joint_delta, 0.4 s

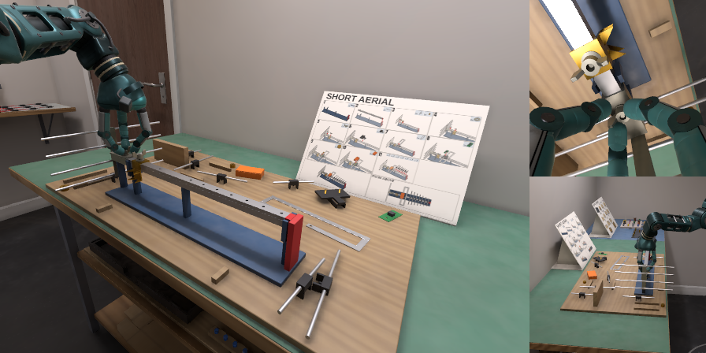R joints -33 32 67 -35 -93 -94, 519 227 133, 1 11 -99, -57 81 9, 15, tips 0 -16 152, 13 8 153, -14 8 153. Torso joints 797. Base. Camera 210 -362 315, 78 50 -38, 56 -83 5

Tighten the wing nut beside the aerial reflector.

R488619268504358812499t500501500i500499500m501499500 B500500500
